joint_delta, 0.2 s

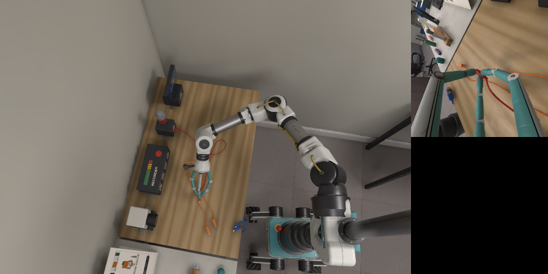R joints 55 63 -66 88 -59 61 -80, 549 -166 72, 6 74 -67, -4 -67 -74, 10, tips 0 -16 200, 9 5 201, -7 5 200. Torso joints 313. Camera 454 59 1619, 5 -32 -95, -100 -4 -4

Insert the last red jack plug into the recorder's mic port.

R422566526581530344531513t500501500i473496490m527499490
